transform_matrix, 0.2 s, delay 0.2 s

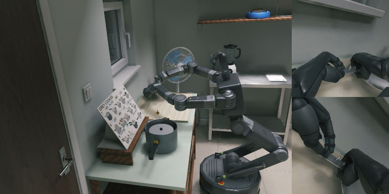R 721 -182 84, 10 0 -99, 99 -4 10, 0, tips 17 41 107, 19 51 108, 6 44 66, -10 42 58, -21 41 53. L 718 -108 126, -3 -71 -70, -100 4 -1, 3, tips 15 -38 124, 24 -56 125, 6 -56 125, -10 -41 66, -21 -39 60. Base. Camera 234 1818 911, 24 -89 -38, -97 -23 -7
right matrix: 0.042 0.994 0.105 0.721 0.999 -0.042 -0.003 -0.182 0.001 0.105 -0.995 0.084; gripper: 0.000; thumb: 0.017 0.041 0.107; index: 0.019 0.051 0.108; middle: 0.006 0.044 0.066; ring: -0.010 0.042 0.058; little: -0.021 0.041 0.053
left matrix: -0.035 -0.999 -0.027 0.718 -0.702 0.044 -0.710 -0.108 0.711 -0.006 -0.703 0.126; gripper: 0.003; thumb: 0.015 -0.038 0.124; index: 0.024 -0.056 0.125; middle: 0.006 -0.056 0.125; ring: -0.010 -0.041 0.066; little: -0.021 -0.039 0.060
base: 0.000 0.000 0.000

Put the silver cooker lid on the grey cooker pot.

right matrix: 0.199 0.975 0.104 0.647 0.980 -0.198 -0.018 -0.169 0.003 0.105 -0.994 0.145; thumb: 0.019 0.055 0.097; index: 0.022 0.038 0.098
left matrix: -0.148 -0.979 -0.142 0.656 -0.697 0.205 -0.687 -0.095 0.702 -0.003 -0.713 0.180; gripper: 0.004; thumb: 0.016 -0.037 0.123; index: 0.024 -0.055 0.125; middle: 0.006 -0.058 0.127; little: -0.022 -0.039 0.060
